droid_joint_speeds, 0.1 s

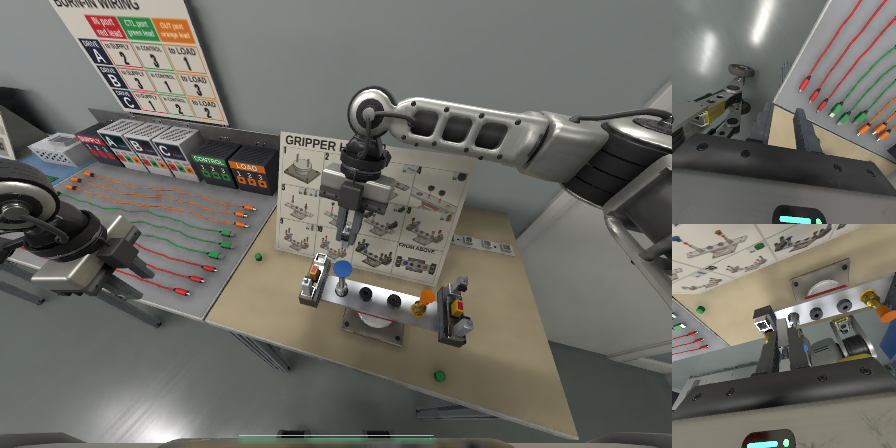R joints 84 23 -85 96 -77 90 95, 377 -20 1033, -28 15 -95, -37 -93 -4, 13. L joints 87 90 -97 130 -96 82 131, 301 350 992, 0 0 -100, 100 1 0, 29. Torso joints 490. Base. Head 0 49. Camera 118 0 1360, 66 0 -75, 0 -100 0

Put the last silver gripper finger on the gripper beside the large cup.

[-0.07, -0.42, -0.06, -0.37, -0.01, 0.02, -0.18, 1.00, 0.00, -0.01, 0.00, 0.01, 0.00, 0.01, 0.03, 0.74, 0.000, 0.000, 0.000, 0.00, 0.00, 0.00]
